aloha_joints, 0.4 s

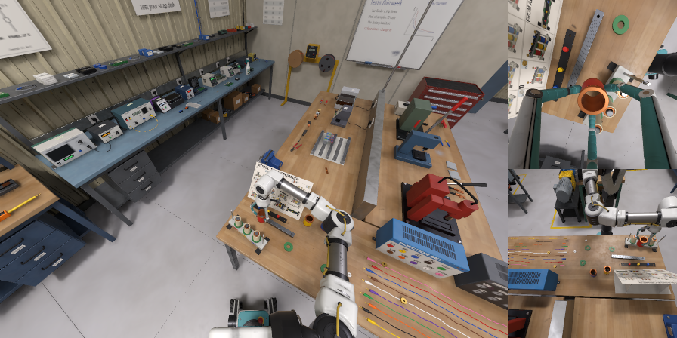R joints 82 29 -80 83 -98 95 93, 562 -66 190, 0 0 -100, -76 65 0, 52, tips 0 -31 198, 29 16 199, -30 17 199. Torso joints 491. Base. Camera 59 -10 1137, 68 -1 -73, -2 -100 0
[1.426, 0.512, -1.390, 1.445, -1.717, 1.665, 1.616, 0.30, 0.000, -0.031, 0.198, 0.029, 0.016, 0.199, -0.030, 0.017, 0.199, 0.491, 0.000, 0.000, 0.000]

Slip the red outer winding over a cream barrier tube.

[1.456, 0.235, -1.396, 1.238, -1.732, 1.671, 1.685, 0.21, 0.000, -0.019, 0.195, 0.010, 0.007, 0.194, -0.009, 0.006, 0.193, 0.491, 0.000, 0.000, 0.000]
